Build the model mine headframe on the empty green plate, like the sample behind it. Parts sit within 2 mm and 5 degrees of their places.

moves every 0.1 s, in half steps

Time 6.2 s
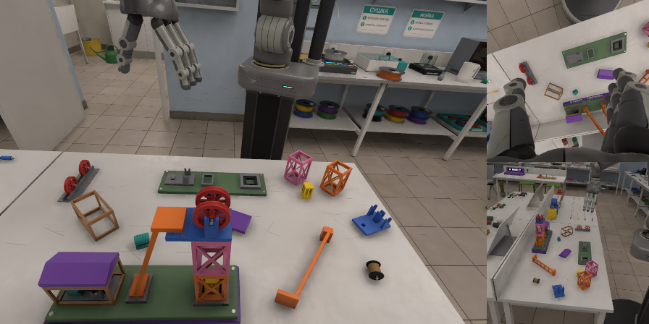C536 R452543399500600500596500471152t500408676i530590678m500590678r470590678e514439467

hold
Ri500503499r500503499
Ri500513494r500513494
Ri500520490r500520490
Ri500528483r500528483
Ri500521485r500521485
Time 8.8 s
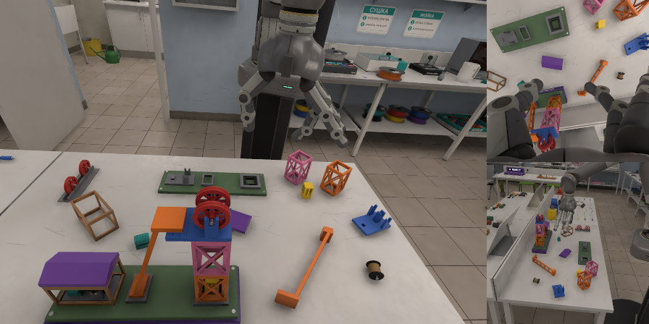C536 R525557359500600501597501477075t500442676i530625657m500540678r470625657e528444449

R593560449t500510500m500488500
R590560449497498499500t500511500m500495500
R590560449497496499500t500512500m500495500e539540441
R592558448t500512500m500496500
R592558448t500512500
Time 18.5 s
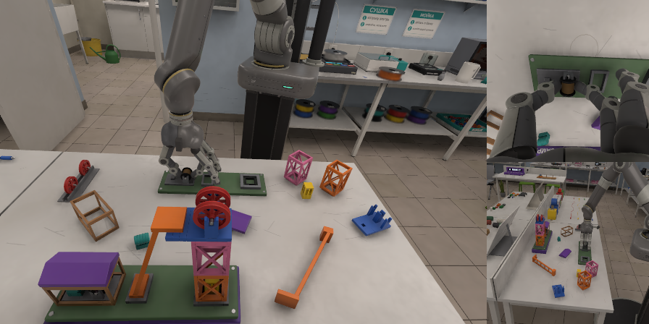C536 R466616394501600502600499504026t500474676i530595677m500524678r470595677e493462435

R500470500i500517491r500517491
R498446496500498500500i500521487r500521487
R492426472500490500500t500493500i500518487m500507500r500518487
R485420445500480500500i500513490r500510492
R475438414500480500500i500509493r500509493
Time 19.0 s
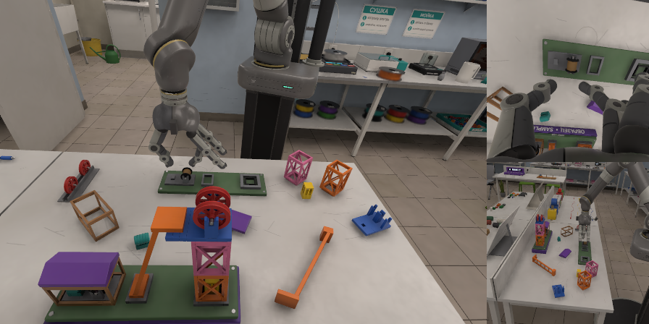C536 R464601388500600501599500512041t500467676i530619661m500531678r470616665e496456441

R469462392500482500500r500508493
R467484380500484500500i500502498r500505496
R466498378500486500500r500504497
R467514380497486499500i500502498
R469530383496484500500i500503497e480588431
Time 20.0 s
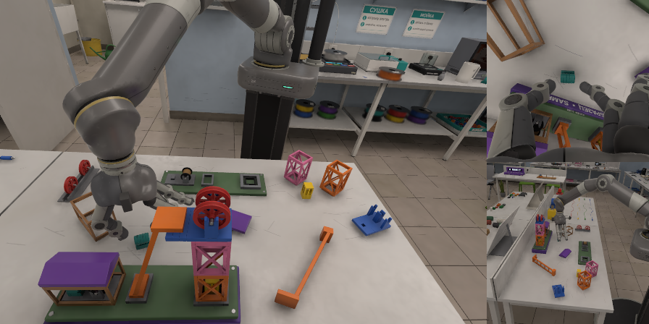C536 R450612338501600501592499540045t500465676i530622659m500533678r470623658e486494414

hold
hold
R500500500498500501500
hold
R501504502
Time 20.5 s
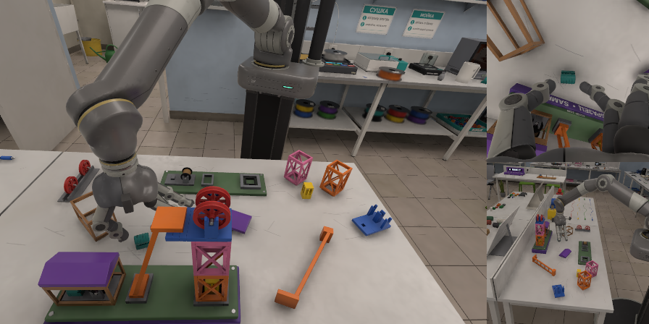C536 R450613337500600500591500540045t500465676i530622659m500533678r470623659e486494414

R501510502
R501518502
R500524500
R500526500t500506500i500502498m500494500r500502498
R500524500
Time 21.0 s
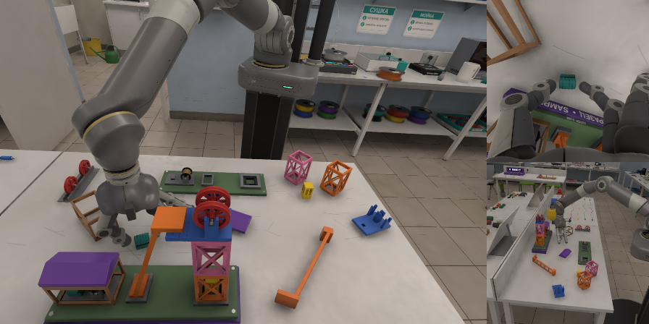C536 R450619338500600500592500540040t500467676i530622660m500530678r470623659e485497413

R500518500
R500512500t500506500i500503497m500494500
R500506500t500504499i500503497m500494498r500502498
Rt500511496i500500499m500483494r500499501
Rt500503499i500504497m500496499r500503498
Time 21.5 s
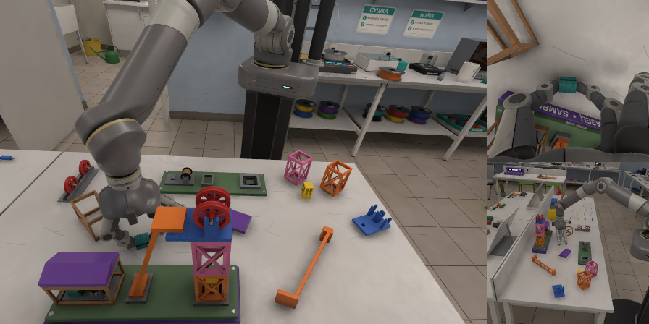C536 R450621338500600500592500540027t500473675i530619662m500524677r470621660e485499413

Rt500507498i500502498m500489497r500500499
R500494500t500512496i500499501m500481494r500496503
R500488500t500514495i500494504m500478492r500492506
R500476500t500513496i500493505m500481493r500494505
R498462501t500512497i500494505m500482494r500496503
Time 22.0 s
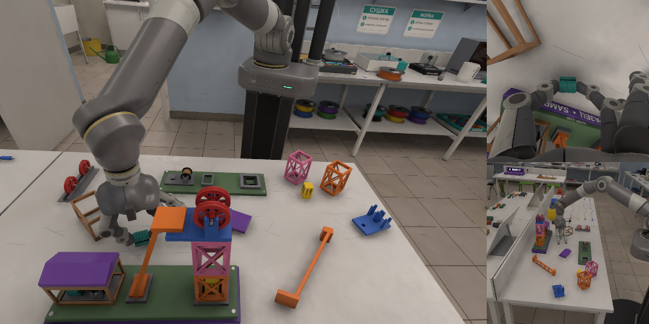C536 R450619338500600500591500540026t500474675i530614666m500523677r470611668e485497413

R498456501t500511497i500492505m500483494r500498501
R500460500i500492505m500484495
R503474501t500510497i500493504m500485495r500499501
R500488500t500509497i500493504m500486495r500496503
R500498500i500494503m500487496
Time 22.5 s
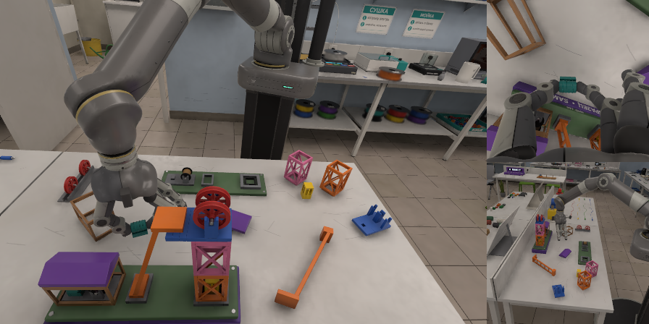C536 R450610338500600500591500540027t500474675i530603673m500524678r470608670e486492415

R500500500t500508498i500495502r500499501
Ri500496502m500488496r500502499
R501486502500508500500i500496502
R499464507502522499500i500496502
R501448524505540497500t500507498m500489497
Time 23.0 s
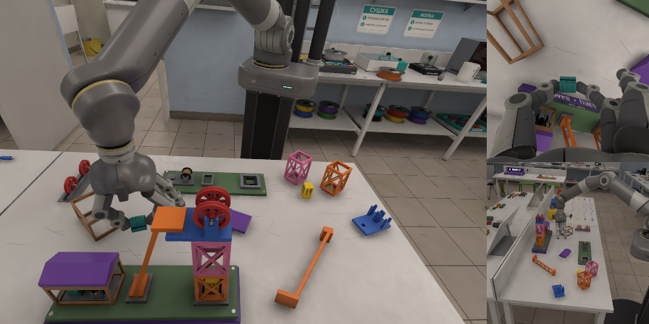C536 R450606338501600500594499533027t500473676i530596676m500524678r470608671e487489416

R502446546509558495500
R503456566510570493500
R503468580509574491500m500490497
R502478591508576489500t500506498
R503488602508576489500e506446542
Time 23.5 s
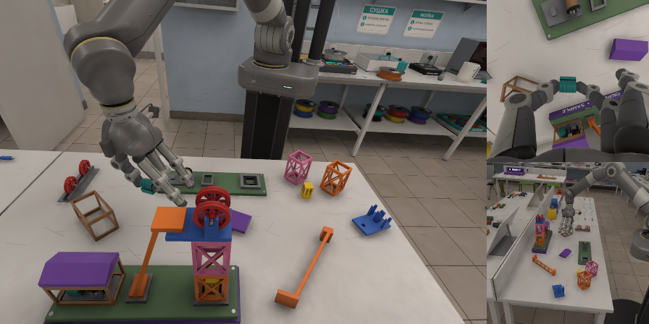C536 R451595360511599504592492461027t500473676i530595677m500524678r470608670e489474425

R503498606505576488500m500491497e505448545
R505508605502576487500e500454547
R503516602502576487500
R503526593501576488500
R502538578498574488500
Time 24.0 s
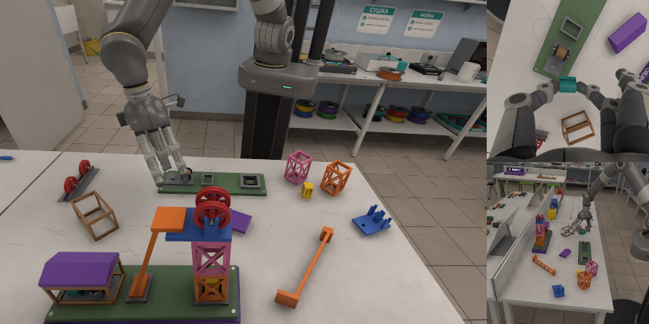C536 R453600388521597492539484409027t500473676i530595677m500524678r470608670e489462438

R502550564496570488500m500490496
R502556544498556492500
R502554521498532496500
R501540506499514498500t500509497m500487496
R498516501t500510497m500485495
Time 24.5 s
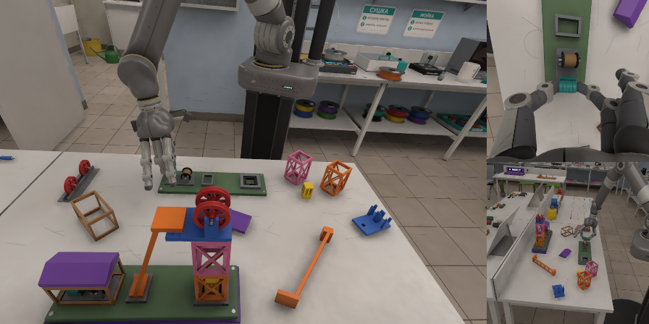C536 R453613395522596482503481402027t500473676i530595677m500524677r470608670e482464441

R502502499m500484495
R502498499t500510497
hold
R500504500m500485495
R501510502498500501500
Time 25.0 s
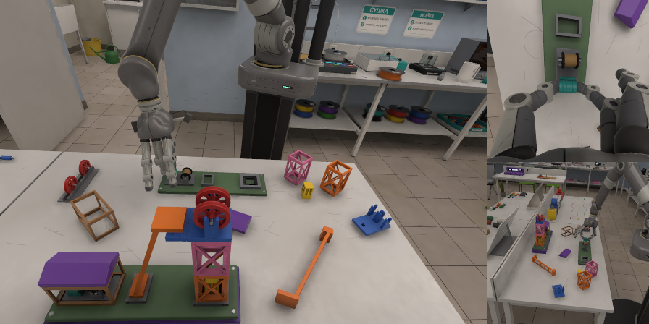C536 R453614395522596482503481402027t500474675i530595677m500524677r470608670e482465440

R502512499
R502506499
R504500498t500509497m500486495
R505500497m500486496
R506502495505498509500
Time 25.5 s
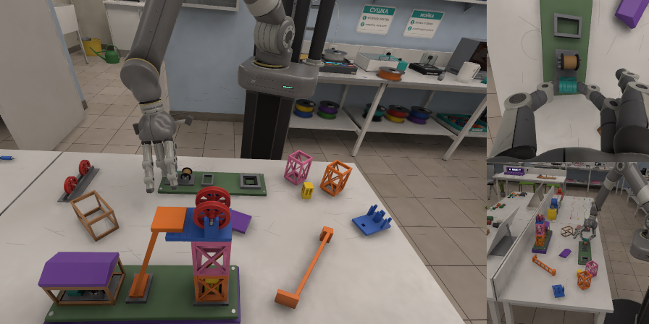C536 R454615395521596482503481402027t500474675i530595677m500524678r470608670e481465440

R508504494516498521500
R514504493521500527500
R513502491521500527500e580498450
R506504495516500521500
R502506499508500512500t500508498m500488496
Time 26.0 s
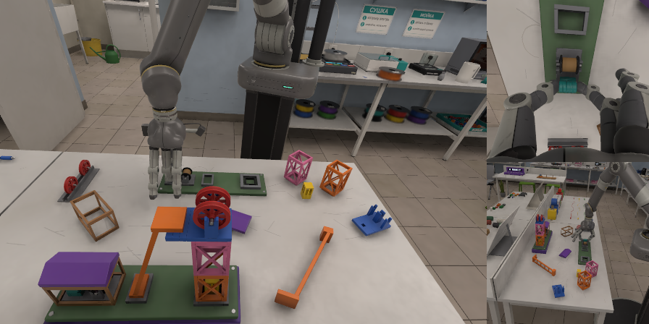C536 R455616394500600497506497400027t500474675i530595677m500524678r470608670e498465429

R502506499
Rt500507498
Rm500489496
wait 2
R500500500t500504499m500494498
Rt500499500m500499500
Rt500498500m500501500
R500498500t500497500m500502500
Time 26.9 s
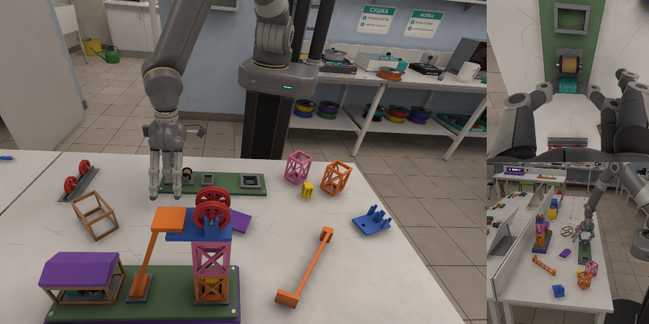C536 R455616394499600498506498400029t500472676i530595677m500525678r470608670e500465428

Rt500496500m500504500
R500492500t500495500i500509496m500506500r500505497
R500472500i500517491r500509493
R496448497500502500500t500497500i500517490m500504500r500511491
R484430481500518500500t500490500i500514491m500511500r500509493
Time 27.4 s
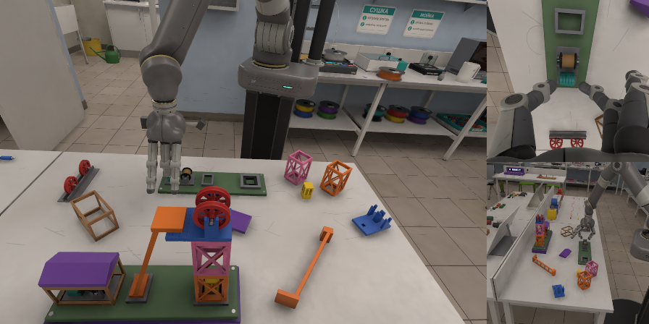C536 R455608393499600498503498400042t500466676i530611668m500532678r470613666e502462431

R464424460500536500500t500485500i500512491m500515500r500507494
R445436436502538499500i500510491r500506495
R430452421502534499500i500506495r500507494
R421472413502530499500
R420484411502526499500i500505496
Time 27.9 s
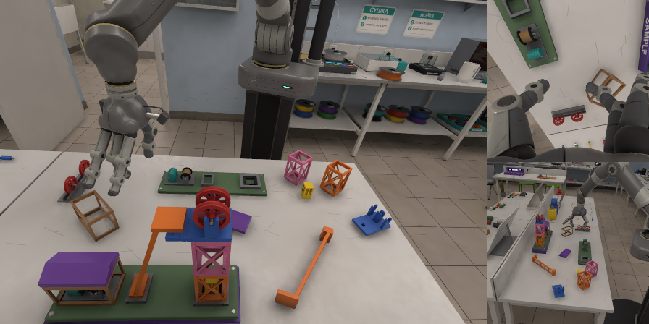C536 R439594376499600499473499404070t500453676i530621660m500545678r470623658e503467425

R424496413500526500500i500504496
R425506417498528501500
R431520423498534501500i500503497
R437538431498542501500i500504496
R459548451498536501500
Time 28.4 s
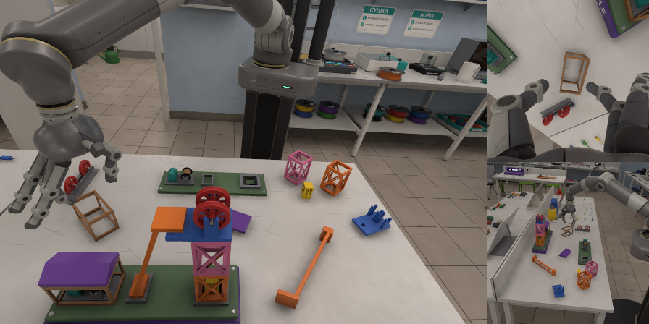C536 R418599352500600501441501419070t500452676i530622660m500546678r470624657e490493413

R480546479498522501500
R495530494498510501500i500503497
R500512500498504501500
R500502500
hold
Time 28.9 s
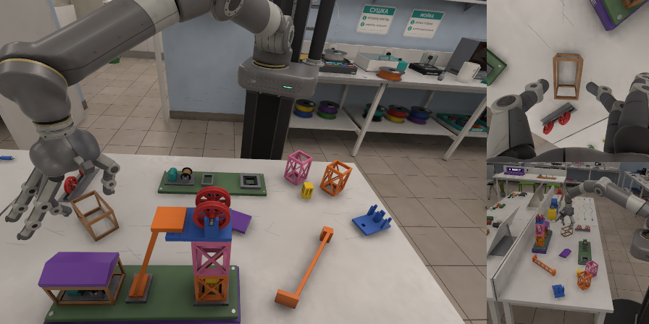C536 R417605351500600500435500424070t500452676i530621660m500546678r470624657e487500411

Ri500503497
R500506500
R498516501t500502500i500504496m500498500
R499522503t500505500m500495500
R499526503498500501500
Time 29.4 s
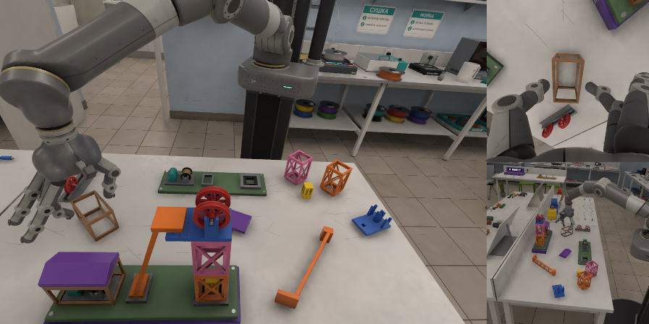C536 R417608351500600500435500424065t500454676i530620661m500543678r470624657e487502411

R500522500t500505500m500495500
R500514500t500505500m500495500
Rt500505500m500495500e505508493
Rt500505499i500504496m500493499
Rt500512498i500501499m500482496r500496503
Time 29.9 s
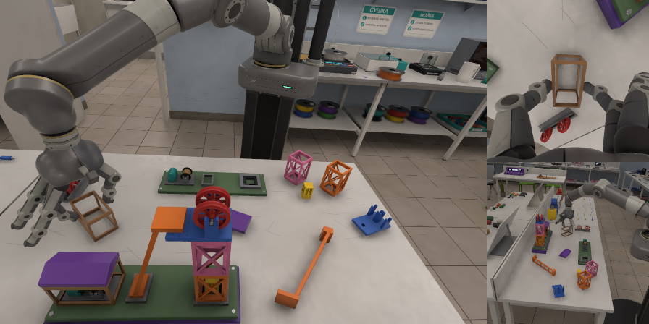C536 R417611351499600500435499424054t500460676i530619662m500537678r470624657e487504410

Rt500517496i500497503m500475493r500492507
R500494500t500514497i500494505m500479494r500492506
R500486500i500493505m500481495r500492506
R500472500t500510498i500493505m500485497r500492506
R500458500t500508499m500488498r500492505
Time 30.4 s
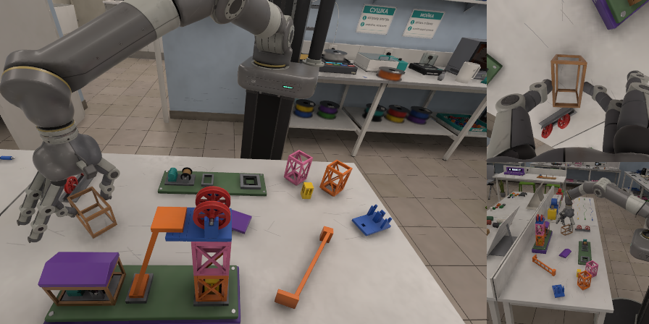C536 R417606351499600499435499424052t500461676i530610668m500536678r470612667e488502410

R501456502t500507499i500495503m500489498r500492505
R501462502m500490498r500492505
R502476499t500506499i500496502m500491498r500492505
Ri500496502r500493504
Ri500496502r500497501
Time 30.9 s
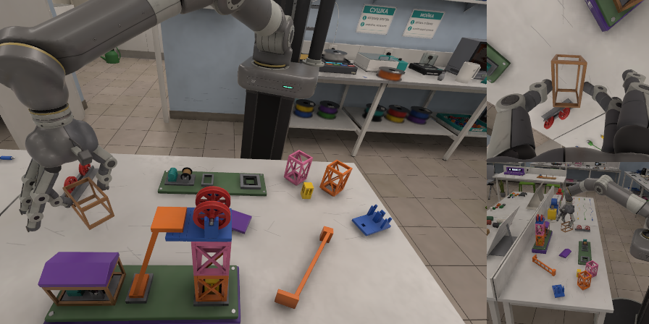C536 R417599351499600499435499424053t500460676i530604672m500537678r470601674e489497411

Ri500496502r500499500
Ri500496502r500499500
R502482504500496500500i500496502r500497501
R507458510500492500500
R526442529497482499500
R548436549496472500500i500498501
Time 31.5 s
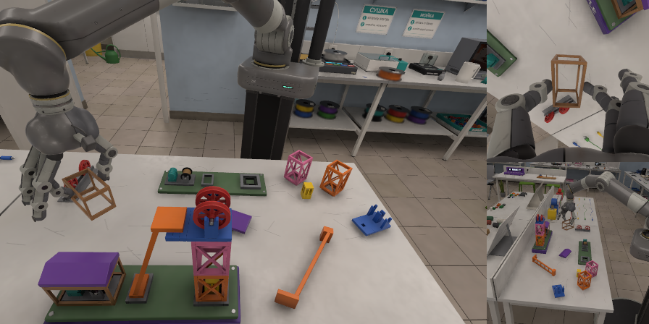C536 R418594353499600499439499421053t500460676i530599675m500537678r470597675e492489414

R562440567496470500500
R572452578497470499500
R579468583499470498500
R583478586499470498500
R584490587499468498500
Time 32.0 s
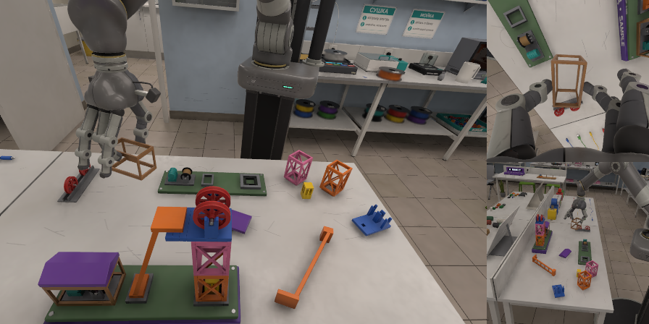C536 R440580375500600494467494406053t500460676i530597675m500537678r470597675e505460431

R584504589499466498500
R578526581499464498500
R567550569498460496500e504478534
R545560549498466496500e490498507
R520556521499482498500
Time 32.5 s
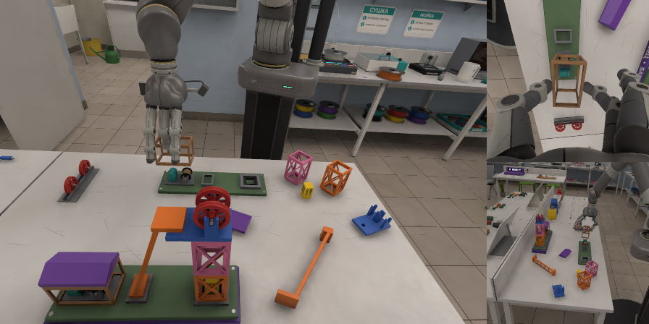C536 R459589395504600491501491400053t500460676i530597675m500537678r470597675e509449444

R505538506499492498500
R501516502
hold
hold
hold
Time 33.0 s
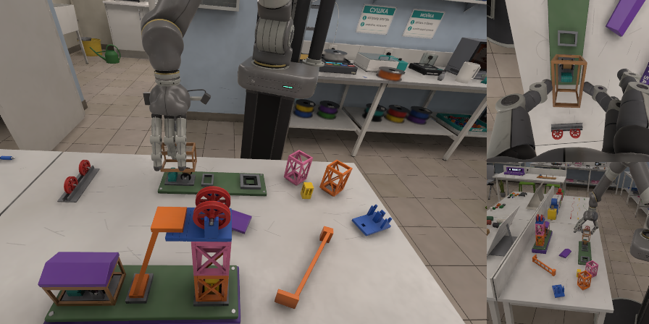C536 R460594396505599491505491401053t500460676i530597675m500537678r470597675e507451442

R497518499
R498534501
R498542501
R498540501
R497532504
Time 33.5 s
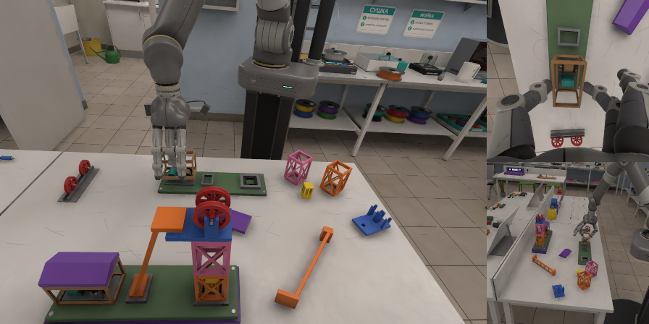C536 R459602396505599491504491400053t500460676i530597675m500537678r470597675e503455438

R498520501
R502510499500500500500
R504502498
R504500498
R503500496
